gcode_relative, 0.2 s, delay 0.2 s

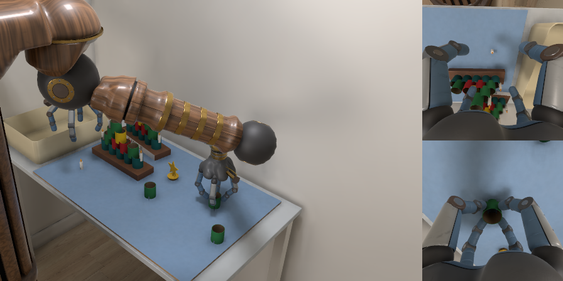R 631 -260 55, 0 0 -100, -48 88 0, 43, tips 0 -32 178, 31 0 178, 0 30 178, -32 0 178. L 428 290 209, 0 0 -100, -72 70 0, 144, tips 0 86 179, 79 0 179, 0 -78 179, -79 0 179. Base. Camera -380 -985 1021, 69 52 -50, 63 -77 7

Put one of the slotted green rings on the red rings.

T1 G91 G1 X0.2 Y0.9 Z10.9 A0.0 B0.0 C0.0 S26.0
T2 G91 G1 X0.0 Y0.1 Z-20.7 A0.0 B0.0 C0.0 S111.6
T2 M100 (thumb) 0.0 -5.9 0.0
T2 M100 (index) -7.4 0.0 0.0
T2 M100 (middle) 0.0 7.4 0.0
T2 M100 (ring) 7.5 0.0 0.0
